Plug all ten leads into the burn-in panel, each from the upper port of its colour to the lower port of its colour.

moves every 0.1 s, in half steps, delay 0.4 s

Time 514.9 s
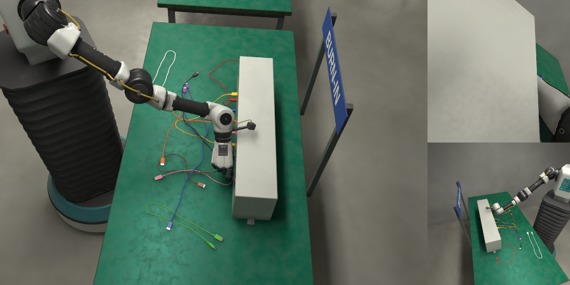C555 R521822444512599499493499400007t517531606i518561608m507545563r490543556l478542551e440749482

R487498499500500487500l500500502
R480498499499498479500r500500502
R478496499500498477500r500500502
R479498501499498479500r500500502l500500502
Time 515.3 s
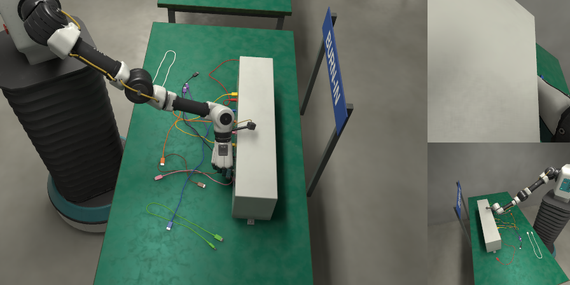C555 R521822444512599498493499400009t518530606i518565608m507544572r490541561l478540556e440749482

R485496501499498485500r500500502
R492498501499498492500
Rr500499501l501499501
Rr500499501
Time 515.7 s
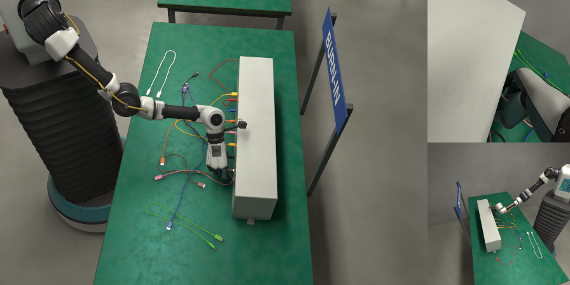C555 R518822443524597498494500400009t518530606i518564608m507543574r490541563l478540558e428758475

hold
hold
R499498503
R499500503t500505500i501495500
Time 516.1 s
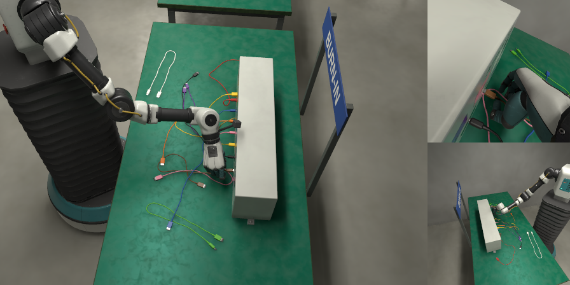C555 R517822443531595498495499400009t518530606i518564608m507543574r490540565l479539560e423761472

R497500503
R496498501i501495500
Ri501495500
Ri500495500
Rt500501500i500495500
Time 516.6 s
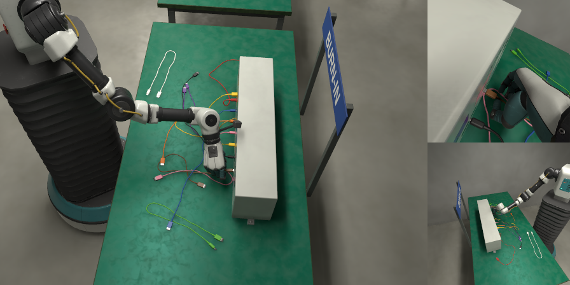C555 R517823443530595498495499400005t518532606i518562608m507543574r490540566l479539560e424761472

Rt500502500i500495500
Rt500503500i501496499
Rt500503500
Rt500503498i501496497
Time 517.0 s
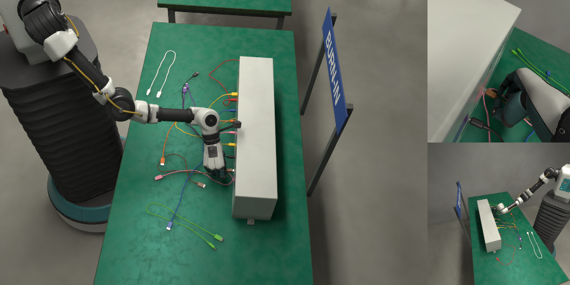C555 R517823443530595498495499400000t518536606i519556608m507543574r490540566l479539560e423761472

Rm499500499r500500499l500501499
Rt500503498i500495498m500500498r500501498l500501498
Rt501504498i501494498m500500497
Rt501505497i501494497r500501498l500500498
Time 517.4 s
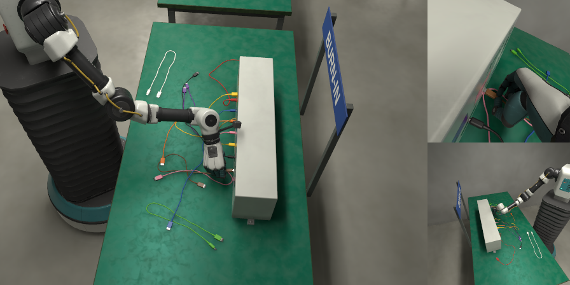C555 R517823443530595498495499400000t518537607i519553608m507543574r490540566l479539560e423761472

Rt501507496i501494496m500500498r500500498l500500498
Rt500508496i501493496m500500498r500500497l500500498
Rt501509496m500500497l500501498
R498492501t501509495i502492495r499501498l500501498
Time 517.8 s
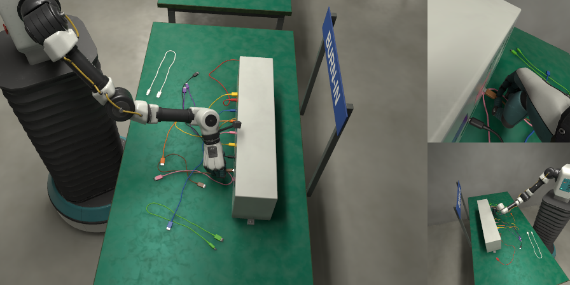C555 R517823443530595498495499400000t518537607i519552608m507543572r490541564l479540558e423761472

R498490501497500499500t501510495i502491495m500500497r499501498l500501498
R499490498492500501500
R500492500496500500500t501511494i502490494m500501498r500501498l500500498
R503492501508500499500t501512493i502490493
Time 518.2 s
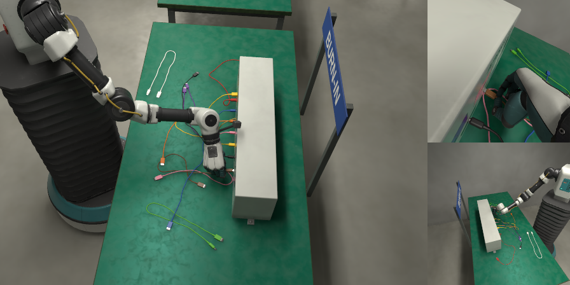C555 R517823443531595498495499400000t518537607i519552608m507543569r490541561l479540555e423761472

Rt502512493i503489493
R504494500498500501500t502513492i502488492
R503494503491500499500
R504494505t503514491i503487491l501500501
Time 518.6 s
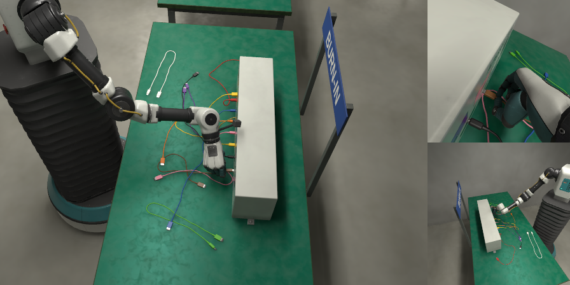C555 R516822443530595496495497400000t517537607i519552609m507544566r490542559l478541553e423761472

R505494502500500500500i503487490m500500501r500499501
Rt503515491i503486490
Rt503516490
Ri503485489
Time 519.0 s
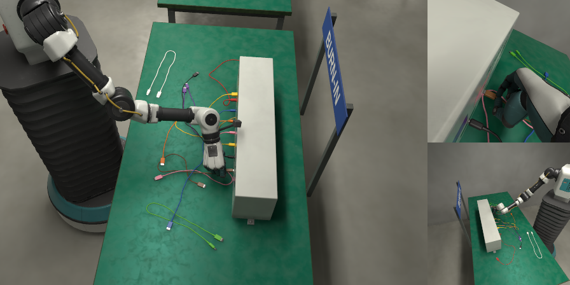C555 R517822443530595496495497400000t517537607i519552609m507544566r490542558l478541553e424761472

hold
Rt504517489i504484488
R505496502504500499500
R504496500506500498500t504518488i504483487
R504496500510500498500
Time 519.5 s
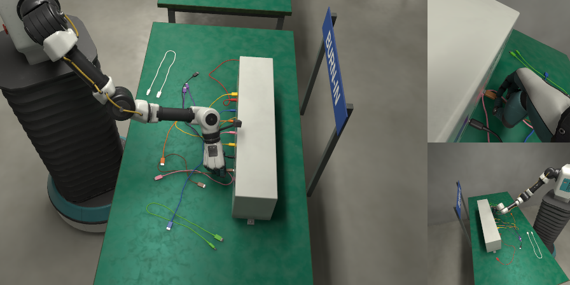C555 R517822443530595496495497400000t517537607i519552609m507544567r490541559l479541554e424761472

R504498500510500498500t504519487i504482486m500500499r500500499
R504496500497500499500
R504496500483500500500t504521486i504482485r500501499l500500499
R504496500494500500500
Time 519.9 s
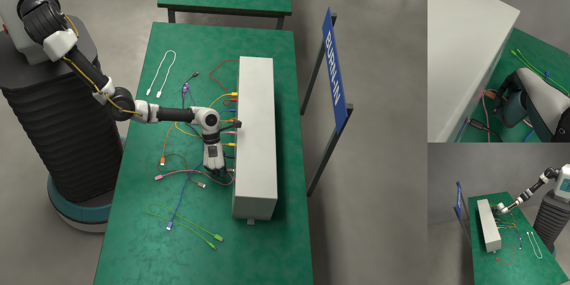C555 R517822443530595498495500400000t517537607i519552609m507544567r490541559l479541554e424761472

R505494502513500500500t505522485i505481484
R504492500513500500500
R504492500497500499500t505522484i505480483m500500499r500500499
R504494500
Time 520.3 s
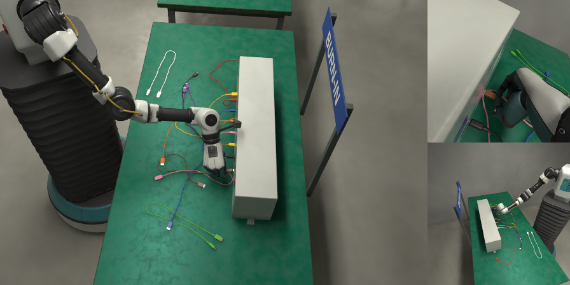C555 R517822443531595496495498400000t517537607i519552609m507544566r490542559l479541553e424761472

R504494500496500500500t505524482i505479482
R504494500
Ri505478481m500500499l500501499
Rt506525481i506478480
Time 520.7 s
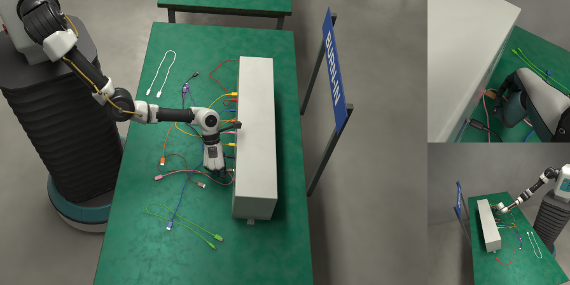C555 R517822443531595499495501400000t517537607i519552609m507544565r490542558l478541553e424760471

R504494500496500500500
R504494499487500500500t506526480i506477479r500501499
R504494499483500500500
R504494500481500501500t506527479i506476478m500501499
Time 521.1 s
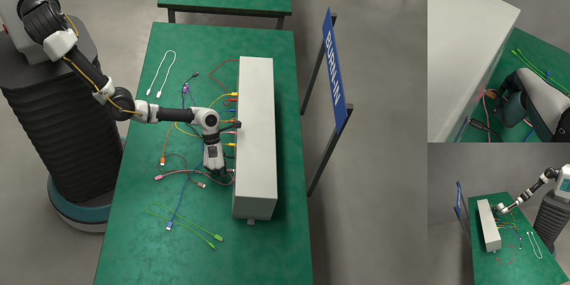C555 R517822443531595498495500400000t517537607i519552609m507544565r490542558l478541552e424761472

R504492500485500501500
R504492500496500500500
R504494500504500499500
Rt506527478i506475477r499500499l500500499
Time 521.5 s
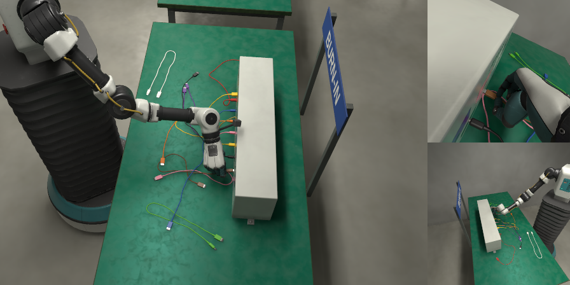C555 R517822443530595490495491400000t517538607i519552609m507544564r490543557l478542552e424761474

hold
hold
R503494501507502502500
R503496501514502503500
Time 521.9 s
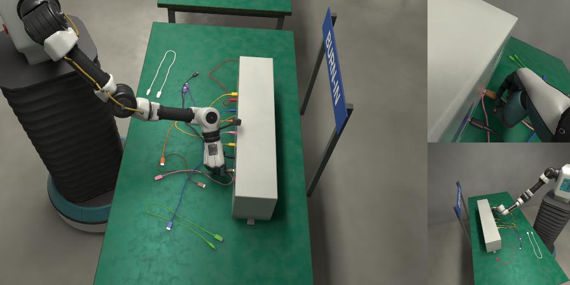C555 R517822443530595487495488401000t517538607i519552609m507545563r490543557l478542552e425761476

R500496500516500503500
R500496500513500501500
R502492499508504505500
R507490502505510509500t505528478i507474475
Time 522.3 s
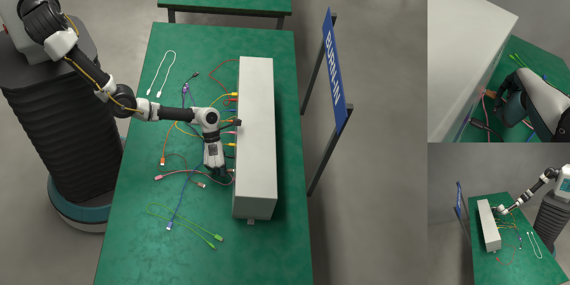C555 R517822443529595491495492400000t517538607i519552609m507545563r489543556l478542551e425761475

R508492504501514502500
R510494505499516492500
R510498503497510482500
R511500500498504477500
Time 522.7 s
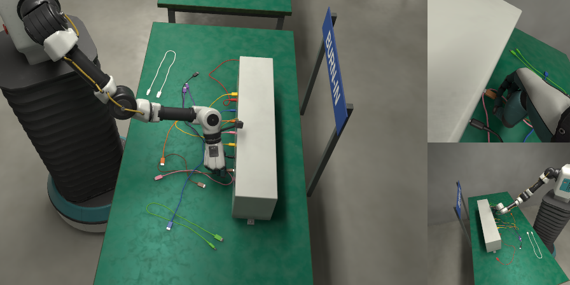C555 R517822443526596498493499400000t517538607i519552609m507545563r489543556l478542551e425760473

R511496496498496484500
R513492495500492496500
R516488496500498506500
R518486502502504510500
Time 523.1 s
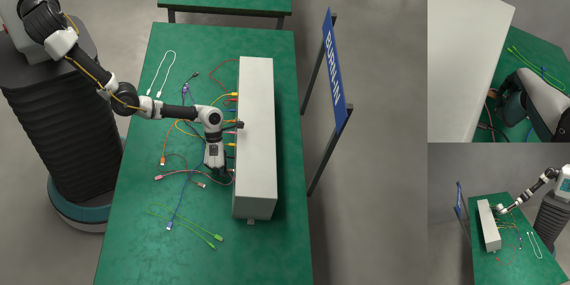C555 R517823444532594495485499401000t516539606i519553609m507545563r489543556l478542551e428759476

R518488504501508504500
R517490505500506496500
R518490502500504494500
R518490502499502496500
